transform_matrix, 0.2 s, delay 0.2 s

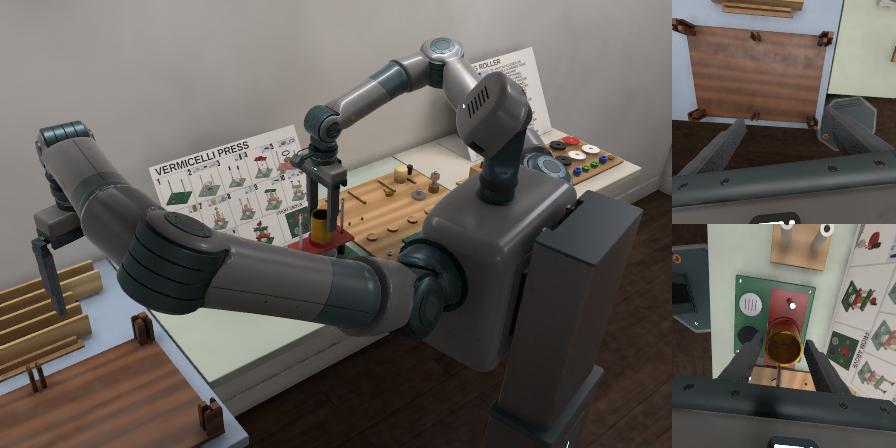R 548 -119 141, 0 0 -100, 98 -22 0, 67. L 501 520 341, 0 0 -100, 0 -100 0, 128. Base. Camera -373 969 1080, 52 -65 -56, -77 -64 3
right matrix: 0.216 0.976 -0.003 0.548 0.976 -0.217 -0.002 -0.119 -0.003 -0.003 -1.000 0.141; gripper: 0.067
left matrix: 1.000 0.001 -0.001 0.501 0.001 -1.000 -0.002 0.520 -0.001 0.002 -1.000 0.341; gripper: 0.128
base: 0.000 0.000 0.000

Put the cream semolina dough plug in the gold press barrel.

right matrix: 0.216 0.976 -0.004 0.548 0.976 -0.216 -0.003 -0.119 -0.004 -0.004 -1.000 0.158
left matrix: 1.000 0.001 -0.001 0.501 0.001 -1.000 0.000 0.520 -0.001 0.000 -1.000 0.340
